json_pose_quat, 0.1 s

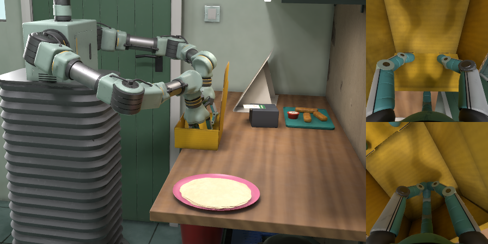R 563 -20 17, 17 28 -95, 51 -84 -15, 0, tips 0 -6 146, 5 2 146, -5 2 146. L 542 117 41, 0 -6 -100, -84 -55 3, 61, tips 0 33 147, 33 -19 147, -39 -23 147. Base. Camera 808 -1656 558, -18 94 -28, 98 20 2
{"right": {"position": [0.563, -0.020, 0.017], "rotation": [0.112, -0.953, -0.255, -0.121], "gripper": 0.000, "thumb": [0.000, -0.006, 0.146], "index": [0.005, 0.002, 0.146], "middle": [-0.005, 0.002, 0.146]}, "left": {"position": [0.542, 0.117, 0.041], "rotation": [0.025, 0.879, -0.476, 0.016], "gripper": 0.061, "thumb": [0.000, 0.033, 0.147], "index": [0.033, -0.019, 0.147], "middle": [-0.039, -0.023, 0.147]}, "base": [0.000, 0.000, 0.000]}

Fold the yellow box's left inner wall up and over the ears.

{"right": {"position": [0.559, -0.021, 0.003], "rotation": [0.110, -0.954, -0.255, -0.110], "gripper": 0.044, "thumb": [0.000, 0.022, 0.125], "index": [-0.030, -0.018, 0.112], "middle": [0.028, -0.016, 0.114]}, "left": {"position": [0.543, 0.122, 0.034], "rotation": [0.022, 0.879, -0.476, 0.012], "gripper": 0.054, "thumb": [0.000, 0.026, 0.147], "index": [0.028, -0.016, 0.146], "middle": [-0.040, -0.022, 0.147]}}
